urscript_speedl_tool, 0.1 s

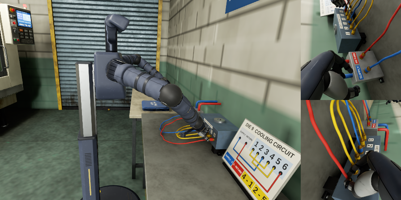R 366 518 1016, 67 74 5, -7 0 100, 0, tips 16 37 123, 17 58 125, 7 44 67, -10 41 60, -22 41 54. L 269 417 1511, 64 74 21, -31 0 95, 19, tips 15 -23 124, 15 -71 126, 6 -44 74, -10 -40 66, -22 -39 59. Base. Camera 1459, 1 27 96, 100 -3 0

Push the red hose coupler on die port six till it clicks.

speedl(in_tool([-0.058, 0.003, -0.142, 0.00, 0.00, 0.00]), a=5) # right
rq_move(211) # right
set_thumb([-0.011, -0.025, -0.006]) # right
set_index([-0.009, 0.027, -0.004]) # right
set_middle([0.008, -0.014, -0.010]) # right
set_ring([0.000, 0.000, 0.000]) # right
set_little([0.000, 0.000, 0.000]) # right
speedl(in_tool([0.000, 0.000, 0.000, 0.00, 0.00, 0.00]), a=5) # left
rq_move(203) # left
set_thumb([0.000, 0.000, 0.000]) # left
set_index([0.000, 0.000, 0.000]) # left
set_middle([0.000, 0.000, 0.000]) # left
set_ring([0.000, 0.000, 0.000]) # left
set_little([0.000, 0.000, 0.000]) # left
set_base([0.000, 0.000, 0.00])
